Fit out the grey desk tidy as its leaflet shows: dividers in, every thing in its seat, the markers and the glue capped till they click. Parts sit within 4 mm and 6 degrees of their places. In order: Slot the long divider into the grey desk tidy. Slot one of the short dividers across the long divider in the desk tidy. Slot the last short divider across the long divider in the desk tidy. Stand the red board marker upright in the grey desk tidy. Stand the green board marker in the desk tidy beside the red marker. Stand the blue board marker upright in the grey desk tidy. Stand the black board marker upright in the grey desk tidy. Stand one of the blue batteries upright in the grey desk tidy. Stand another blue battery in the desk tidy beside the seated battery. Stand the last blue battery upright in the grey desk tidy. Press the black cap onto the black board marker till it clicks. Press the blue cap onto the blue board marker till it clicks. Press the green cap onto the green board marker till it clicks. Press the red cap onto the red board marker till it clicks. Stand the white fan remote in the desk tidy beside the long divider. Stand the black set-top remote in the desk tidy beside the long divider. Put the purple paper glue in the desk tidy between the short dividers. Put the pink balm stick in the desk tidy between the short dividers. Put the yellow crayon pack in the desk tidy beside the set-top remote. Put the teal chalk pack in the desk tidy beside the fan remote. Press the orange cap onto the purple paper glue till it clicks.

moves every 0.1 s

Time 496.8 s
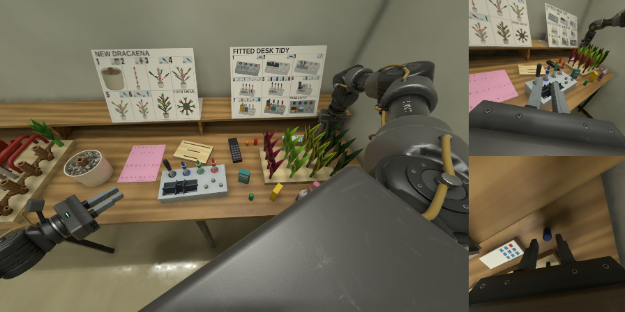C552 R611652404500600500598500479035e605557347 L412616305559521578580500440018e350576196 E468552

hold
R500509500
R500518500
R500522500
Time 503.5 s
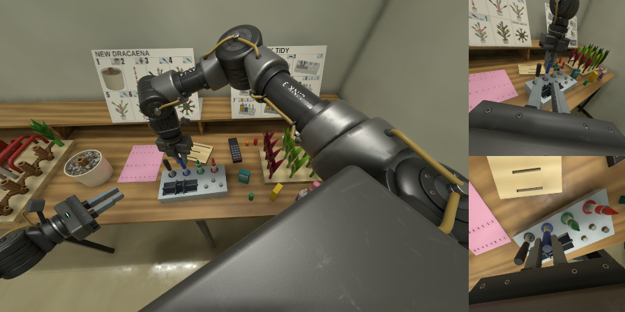C552 R447634345500600499599500488019e503541350 L413616305559521578580500440018e350576196 E468552

R501499500500500500511
hold
hold
hold
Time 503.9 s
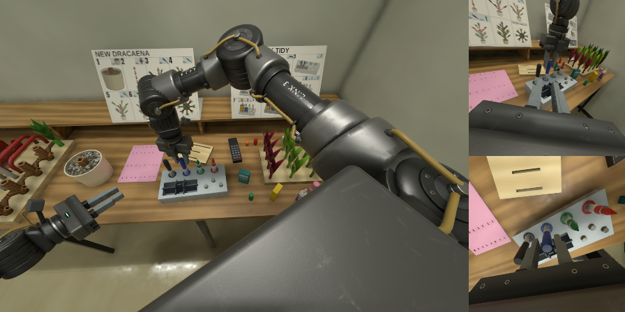C552 R448634345500600499599500487030e504541350 L413616305559521578580500440018e350576196 E468552

R500497500
R500485500
R501471500e503477498
R505461498500498500500
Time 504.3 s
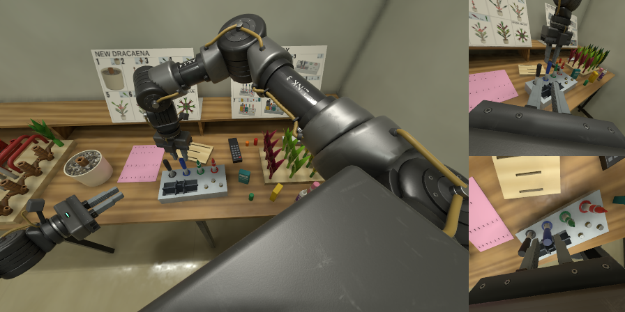C552 R448627345500600500599500488030e504537350 L413616305559521578580500440018e350576196 E468552

R512461495498496500500
R525472491496492500500
R538487487495488500503
R551504483494484499500
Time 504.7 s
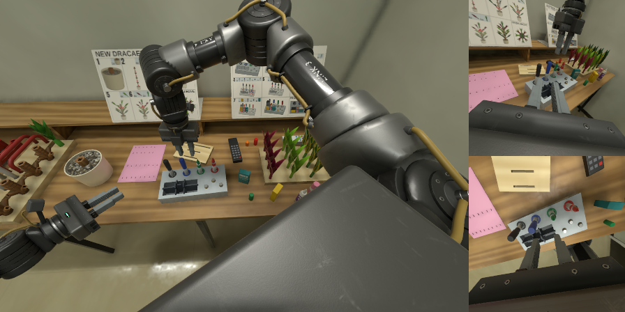C552 R459617341500600495600500501030e514528353 L413616305559521578580500440018e350576196 E468552

R560513479493482499504
R564520477492481498500
R564522477492481498500e544513514
R563524477492481498500e541515511
